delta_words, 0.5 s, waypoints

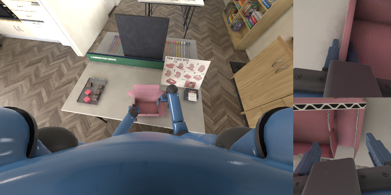R 148 797 352, -12 99 -1, 98 12 17, 94. L -117 895 353, -8 83 55, 100 9 0, 16. Base. Head 0 63. Camera 920, 0 89 46, 100 0 0

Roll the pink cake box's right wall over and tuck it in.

R right 50 down 50 away 5 tipnear 2 cw 9 tipleft 12 L left 2 down 8 away 1 tipaway 1 tipleft 2 close 5 B500500500
